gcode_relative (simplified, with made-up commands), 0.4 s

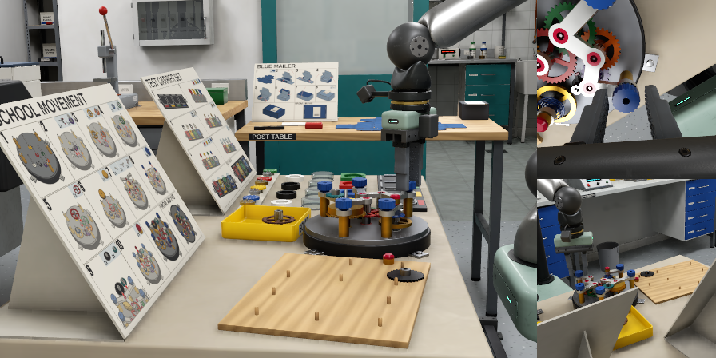R 322 149 91, 0 0 -100, -51 -86 0, 34. Base. Camera 410 1383 337, 12 -97 -19, -99 -12 -2

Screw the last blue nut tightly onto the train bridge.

G91 G1 X0.0 Y0.0 Z0.0 A0.0 B-0.1 C50.9 S34.3
